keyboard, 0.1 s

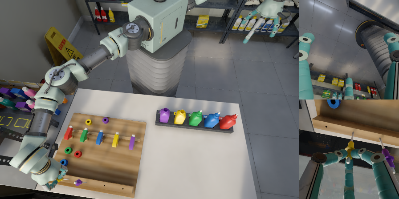R -409 710 7, -13 96 -24, 88 0 -47, 10, tips 0 -13 145, 11 6 145, -12 7 145. L 493 462 621, 0 100 0, -69 0 -72, 142, tips 0 82 147, 71 -41 147, -71 -41 147. Base. Camera 879, -1 88 48, 100 1 0

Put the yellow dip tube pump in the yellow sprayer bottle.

R> r20 x10
